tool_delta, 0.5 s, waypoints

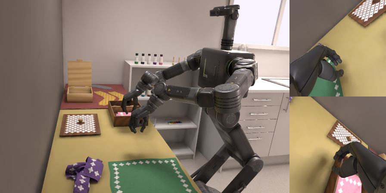R -53 471 1288, 1 100 0, -97 1 -23, 18, tips 15 30 125, 24 63 126, 6 63 125, -10 40 66, -21 39 59. L 4 471 1042, 1 100 0, 98 -1 22, 19, tips 15 -30 125, 23 -64 125, 6 -64 126, -10 -40 66, -21 -39 60. Base. Camera 587, 2 28 96, 100 -7 0

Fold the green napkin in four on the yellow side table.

R502500500500500500501t500499499i500500500m500500500r500500500l500500500 L498500500500500500499t500500499i500500500m500500500r500500499l500500500 B499639500
